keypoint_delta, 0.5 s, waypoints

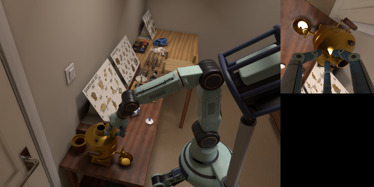R -98 801 716, -35 93 11, -90 -37 24, 32, tips 0 -25 146, 21 12 146, -20 12 146. Base. Camera 1039, 4 61 79, 100 -6 0

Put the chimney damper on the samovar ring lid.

R516480507505503499496500501t500500501i501501501m498501501 B500500500
